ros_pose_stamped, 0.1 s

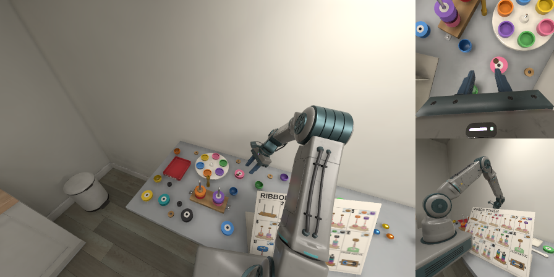R 564 6 117, -16 44 -89, 95 32 -1, 42. Base. Camera 7 161 781, 75 10 -65, 13 -99 0
pose: {position: {x: 0.5644, y: 0.0061, z: 0.1170}, orientation: {x: -0.567, y: -0.789, z: -0.134, w: 0.197}}
gripper: {position: 0.0421}
base: {forward: 0.0000, left: 0.0000, turn_left: 0.000}

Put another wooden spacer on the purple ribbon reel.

pose: {position: {x: 0.5784, y: -0.0373, z: 0.1011}, orientation: {x: -0.633, y: -0.737, z: -0.150, w: 0.182}}
